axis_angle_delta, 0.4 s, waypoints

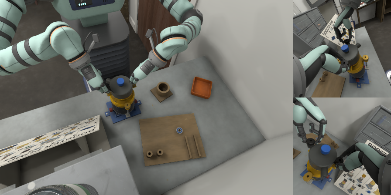R 489 -74 240, -2 32 -95, 100 2 -2, 7, tips 11 26 104, 13 56 105, 5 37 55. L 491 36 240, -29 -15 -95, -49 87 1, 8, tips 13 -25 104, 12 -55 105, 5 -37 56. Base. Camera 803 -100 760, -38 25 -89, 40 91 8

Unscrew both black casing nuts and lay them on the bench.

right position: 0.2 0.0 0.2; rotation: 0.01 -0.01 1.00 53.9; gripper: 0.0; thumb: 0.4 1.9 -0.7; index: 0.3 -2.1 -0.7; middle: 0.0 0.1 -0.2
left position: -0.2 0.1 0.2; rotation: 0.00 -0.01 1.00 53.4; gripper: 0.0; thumb: 0.2 -2.2 -0.8; index: 0.4 2.0 -0.8; middle: 0.0 -0.1 -0.3
base: 0.0 0.0 0.0
